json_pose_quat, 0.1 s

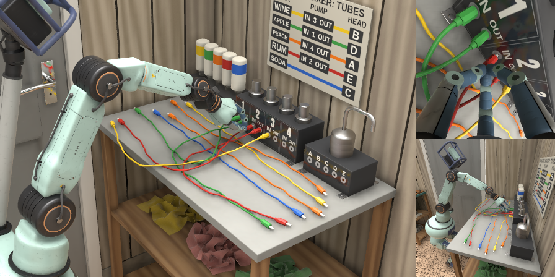R 673 35 58, 73 -3 -68, 34 -85 40, 0, tips 0 -6 148, 6 4 148, -6 4 149. Base. Camera -453 -1343 975, 51 71 -48, 82 -58 1
{"arm": {"position": [0.673, 0.035, 0.058], "rotation": [0.122, 0.885, 0.242, 0.378], "gripper": 0.000, "thumb": [0.000, -0.006, 0.148], "index": [0.006, 0.004, 0.148], "middle": [-0.006, 0.004, 0.149]}, "base": [0.000, 0.000, 0.000]}

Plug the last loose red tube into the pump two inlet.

{"arm": {"position": [0.682, 0.035, 0.059], "rotation": [0.119, 0.885, 0.241, 0.380], "gripper": 0.001, "thumb": [0.000, 0.006, 0.142], "index": [-0.009, -0.005, 0.139], "middle": [0.009, -0.005, 0.139]}}
